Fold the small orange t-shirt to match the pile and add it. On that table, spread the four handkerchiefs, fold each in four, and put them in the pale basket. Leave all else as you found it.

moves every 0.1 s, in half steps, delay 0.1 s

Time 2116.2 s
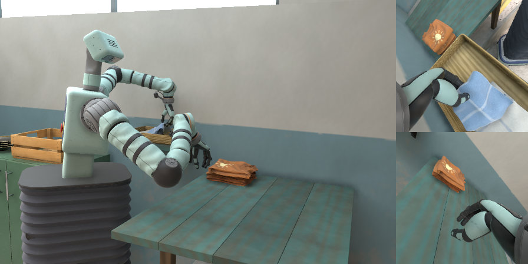C510 R505593605500600500577500563019t513524605i518555605m503556605e478578522 L456573739448583522424444534002t512466603i518453604m503451604e391507736

L522516487501500498500
L522516487500500496500
L522516487
L522516487499500497500
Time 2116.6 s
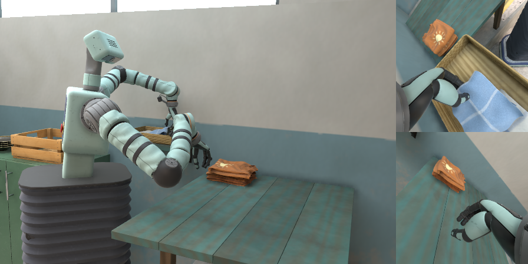C510 R505593605500600500577500563019t513524605i518555605m503556605e478578522 L462577736450583522424445534002t512466603i518453604m503451604e397507736

L524516488500500496500
L522514487500500496500
L520512488497500492500
L517512489495500490500
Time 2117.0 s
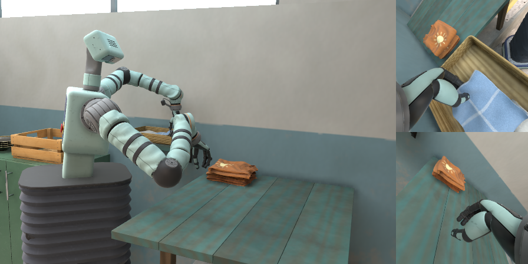C510 R505593605500600500577500563019t513524605i518555605m503556605e478578522 L467581734453586521422448535002t512466603i518453604m503451604e401509735

L514512491495500490500
L514510492496500488500
L514508492494500487500
L512508492494500487500
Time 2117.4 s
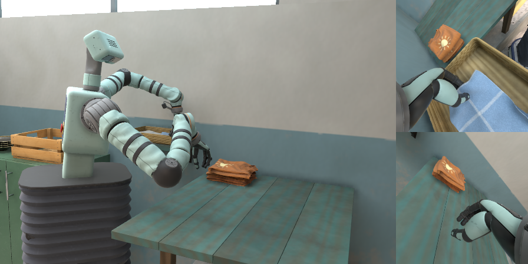C510 R505593605500600500577500563019t513524605i518555605m503556605e478578522 L471584732460590517418456536002t512466603i518453604m503451604e401511736

L509508493494500487500
L508506495494502487500
L506504496496500488500
L503502497497500492500
